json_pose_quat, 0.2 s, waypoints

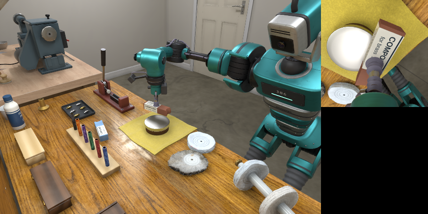R 387 -340 85, 0 0 -100, -63 -77 0, 0. Camera 853 246 508, -55 -67 -50, -76 64 -2
{"arm": {"position": [0.387, -0.340, 0.085], "rotation": [0.000, 0.942, -0.336, 0.001], "gripper": 0.000}}

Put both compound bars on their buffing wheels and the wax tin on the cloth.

{"arm": {"position": [0.403, -0.291, 0.086], "rotation": [-0.001, 0.944, -0.330, 0.002]}}
